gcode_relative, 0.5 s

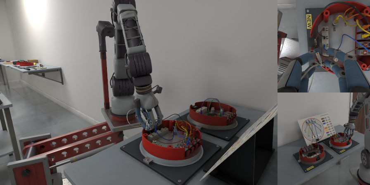R 301 -425 90, 19 8 -98, 38 -93 0, 16, tips 18 -16 147, 18 17 147, -18 6 146, -18 -8 144. Base. Camera 23 -1037 414, 34 90 -27, 93 -36 -2

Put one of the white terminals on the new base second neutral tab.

G91 G1 X-0.3 Y-0.1 Z-0.3 A0.0 B0.0 C0.0 S16.3
